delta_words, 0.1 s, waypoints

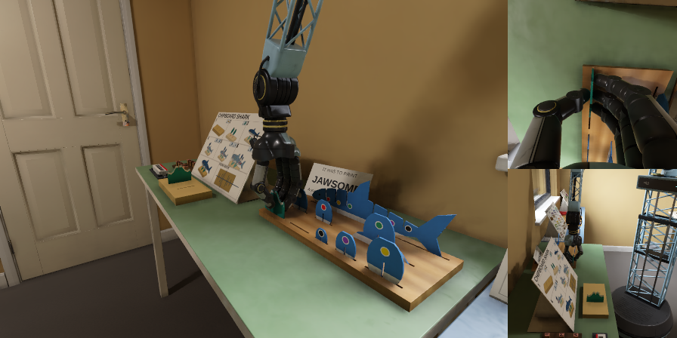R 50 242 611, 0 100 0, 85 0 53, 2, tips 0 -15 175, 30 10 178, 0 9 178, -30 9 178. Camera 298, -1 25 97, 100 2 0

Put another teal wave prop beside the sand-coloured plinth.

R up 4 tipaway 2 tipright 3 close 2t500510496i500495498m500494497r500493497
